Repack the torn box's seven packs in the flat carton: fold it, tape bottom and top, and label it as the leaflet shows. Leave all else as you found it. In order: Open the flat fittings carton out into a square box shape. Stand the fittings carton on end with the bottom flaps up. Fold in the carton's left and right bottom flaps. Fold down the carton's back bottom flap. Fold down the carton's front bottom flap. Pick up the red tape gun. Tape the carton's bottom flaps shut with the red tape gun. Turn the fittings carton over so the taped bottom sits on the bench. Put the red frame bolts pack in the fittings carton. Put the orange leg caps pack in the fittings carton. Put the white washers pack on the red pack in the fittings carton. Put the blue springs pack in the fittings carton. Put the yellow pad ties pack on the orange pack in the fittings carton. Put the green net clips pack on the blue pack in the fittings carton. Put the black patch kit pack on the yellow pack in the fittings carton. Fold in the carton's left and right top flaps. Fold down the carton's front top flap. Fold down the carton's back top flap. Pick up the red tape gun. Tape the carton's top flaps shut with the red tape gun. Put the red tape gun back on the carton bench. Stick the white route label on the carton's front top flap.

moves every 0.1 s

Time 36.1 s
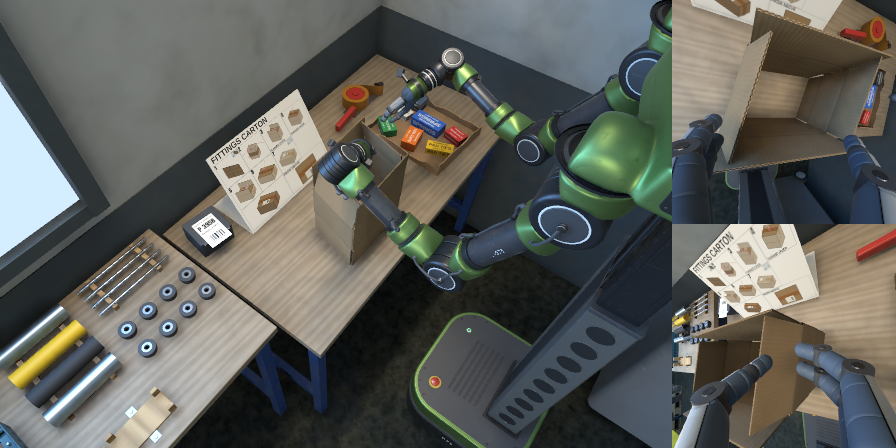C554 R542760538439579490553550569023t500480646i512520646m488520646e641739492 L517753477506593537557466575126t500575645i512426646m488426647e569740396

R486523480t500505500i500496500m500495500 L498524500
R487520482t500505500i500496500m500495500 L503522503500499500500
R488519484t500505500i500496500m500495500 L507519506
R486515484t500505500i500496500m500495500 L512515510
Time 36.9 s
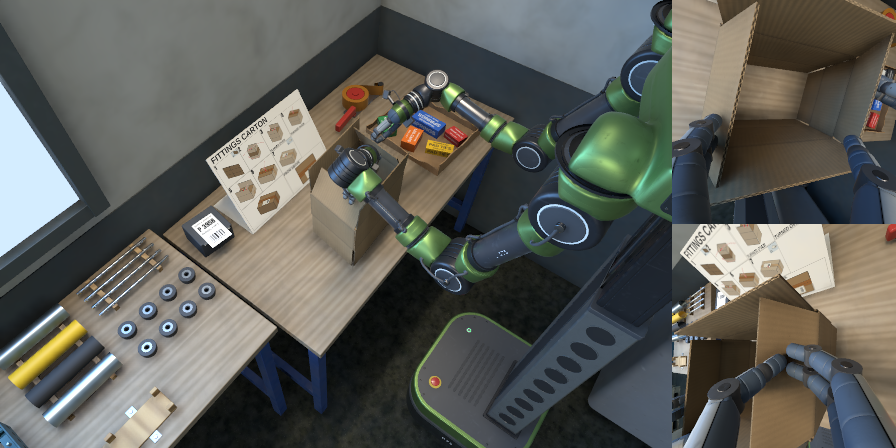C554 R532771528439578489552550569000t500495644i512511646m488508647e639739487 L523764483505593535557469576126t500575645i512426646m488421644e573741396

R489518483i500496500m500495500 L516523520496500503500m500507503
R493519486i500496500 L513526519495500504500m500509503
R495519488i500495500 L511529518493500505500m500510504
R497519491t500504498i500497499m500497499 L509532515491500507500i500502501m500511504
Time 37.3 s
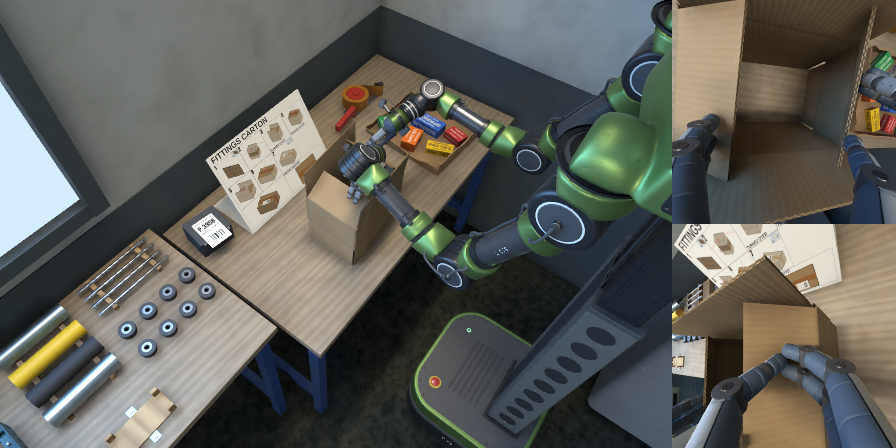C554 R530776524439578489552550569000t500494646i512506647m488503645e639740486 L526772489500596528558477578126t500575645i512424646m488420644e575741398

R498519494t500516491i500489494m500490495 L508534512490500508500m500513505
R499519496t500524485i500483491m500484492 L507537509487500510500i500503502m500514506
R500515498t500526483i500481490m500482491 L506537506486500511500
R501497503503499501500t500524484i500483491 L504529503489500508500m500514506
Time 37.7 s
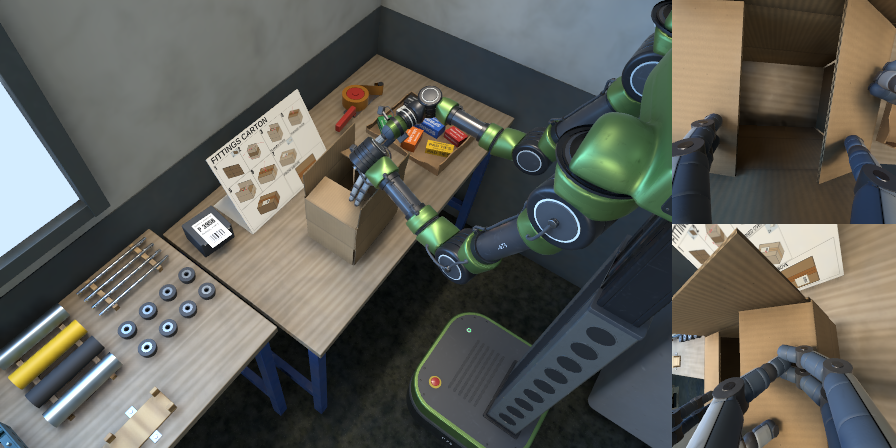C554 R529781522439579489552550569000t500499643i512502644m488500644e639740485 L528782491488598514560496580126t500577645i512426647m488422645e577740402

R501474508508497502500i500484491 L503520500m500515506
R494453510519494505500 L502512499t500498501i500501500
R485444509529490508500t500520487i500486492m500485491 Li500499499m500514505
R474442508537487510500t500514491i500491495m500490495 Lm500513504
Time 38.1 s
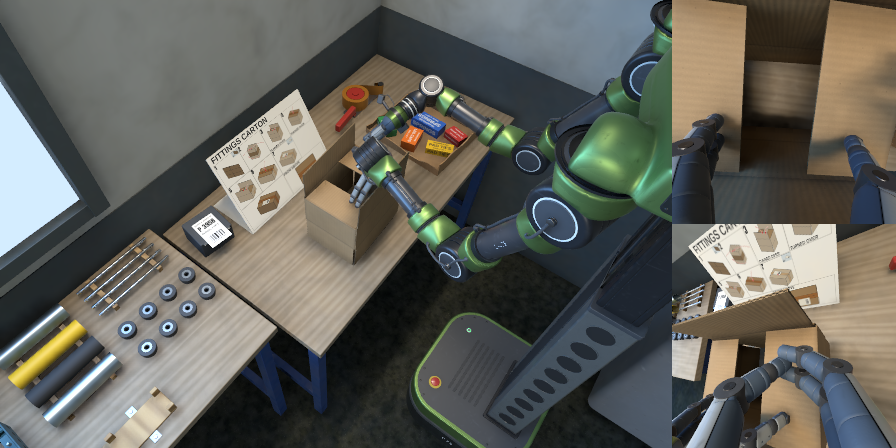C554 R527768525435576500544537582000t500500643i512502644m488500644e638740485 L528785491486598511560500580126t500576645i512427647m488427647e577740403

R466445509541485512500t500508495i500496497m500495497
R459460513538485511500t500502499i500501500m500501500 Lt500498501
R455476517532487509500t500497501i500504502m500504502 Lm500509502
R465490514521492506500m500503501 Lm500507502
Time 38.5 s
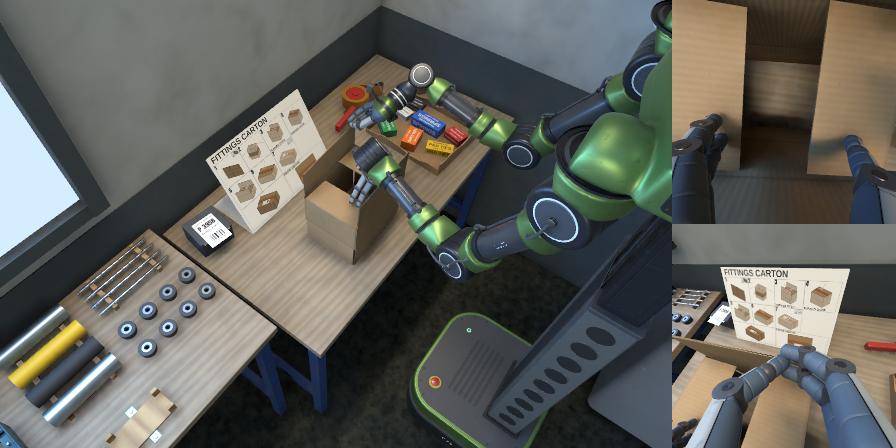C554 R516756529426565517529509595000t500497644i512505645m488502645e631736487 L528785491486598511560499580126t500575645i512426647m488430648e577740403

Rt500498500i500502501
Lm500504501
R499498501m500503501 Lm500503501
Rt500499500 Lm500502501
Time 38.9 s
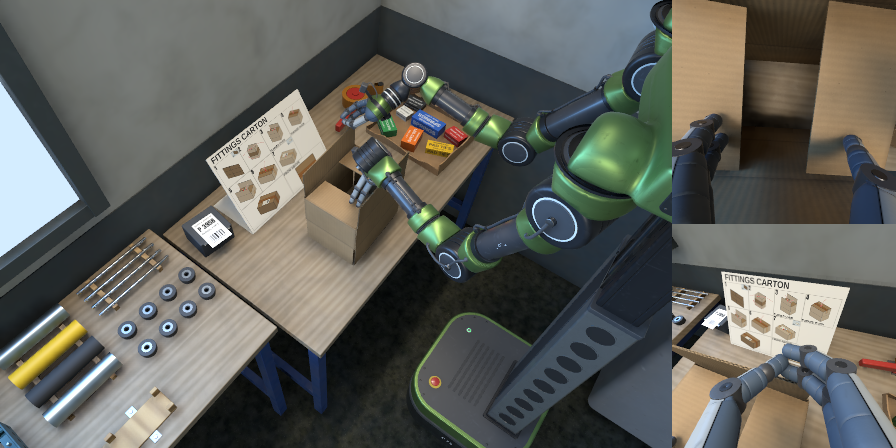C554 R510755532424561520526500597000t500496644i512507646m488503645e628734489 L528785491487598511560499580126t500575646i512426647m488431648e578740403

R501499500 Lt500499501m500501501
Ri500499500 Lm500501500
Rt500499500 Lm500500499
R501500500 Lm500499499
Lm500498500
Lm500498500
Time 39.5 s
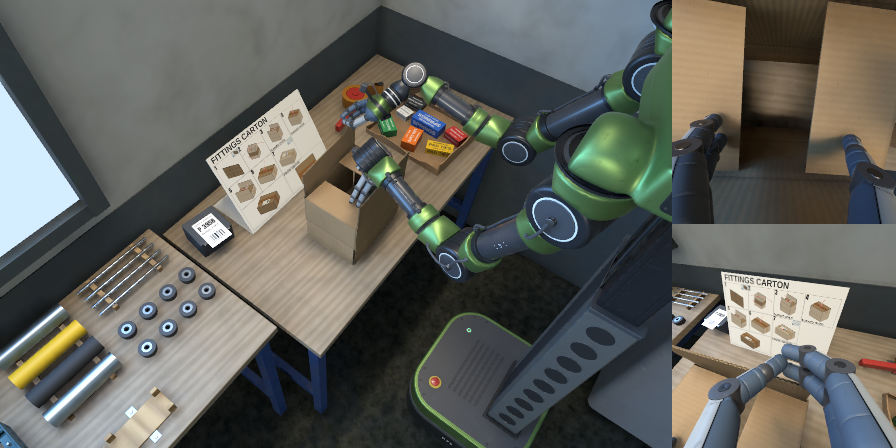C554 R510755532424561520526500597000t500495643i512506646m488505646e628734489 L528785492487598511560499580126t500574646i512426647m488429648e578740403

R500500500 Lm500497500
Rt500504498i500496498m500497499 Lt500501499m500498499
Rt500514492i500488494m500489494 Lm500498499
Rt500517490i500486493m500486493 Lm500498499
R498503496500499500500t500510495i500492496m500492496
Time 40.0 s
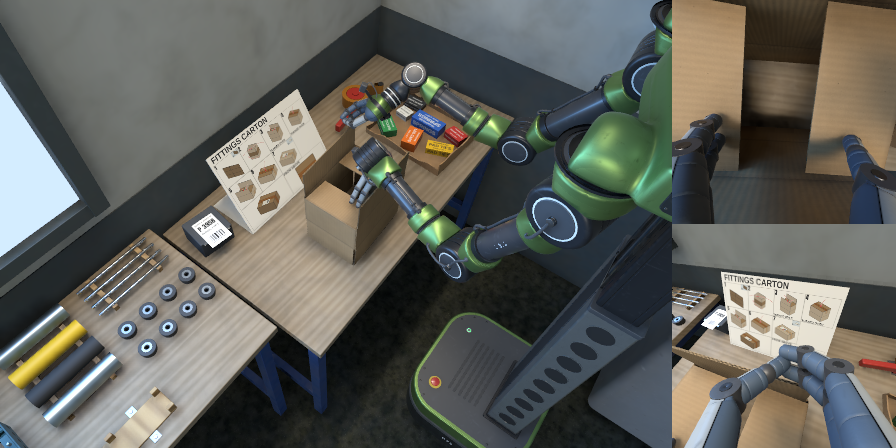C554 R510755532424561520526500597000t500499641i512503645m488503645e628734489 L528785492487598511560499580126t500575646i512426647m488427647e578740403

R493509491500498500500t500502499i500498499m500498499 Lm500497499
R493514487t500496502i500503501m500503501
R500516485501498500500m500502501
R511515484
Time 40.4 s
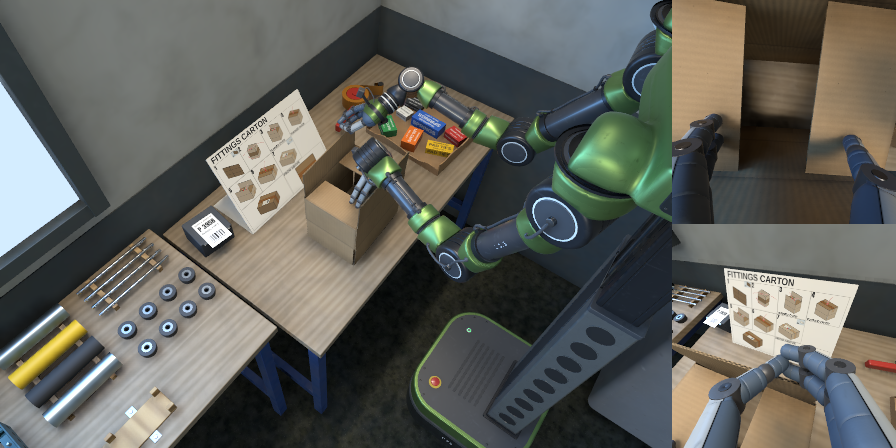C554 R508758530423561519524500597000t500497643i512505645m488505645e627734488 L528785492487598511560499580126t500575646i512426647m488426647e578740403

R521512483
R526510482 Lt500501500
R528512481
R527516481498500497500i500499500
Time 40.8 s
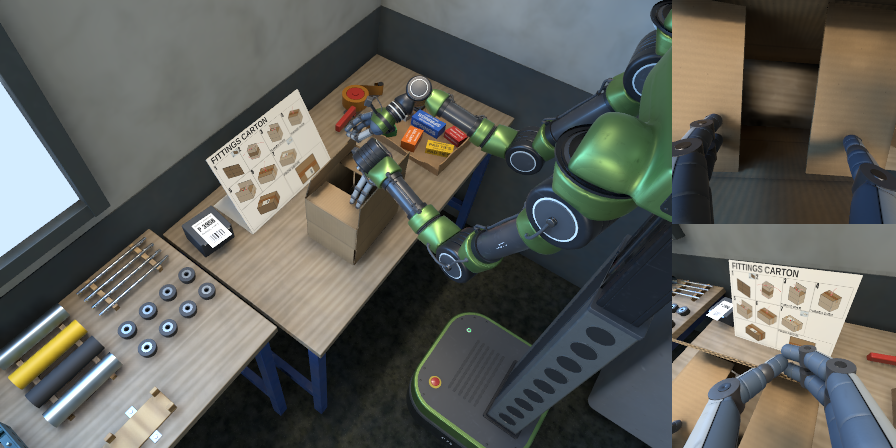C554 R515762524423561519524499597000t500495643i512506646m488506646e634739483 L528785491487598511560499580126t500575645i512426647m488425646e578740403

R525519481497500492500t500509495i500492496m500491496
R522523483496500486500t500519488i500484492m500483491 Lm500500499
R519525484495500482500t500521487i500483491m500481490
R517527485495500480500t500512493i500489495m500487494 Lm500501500
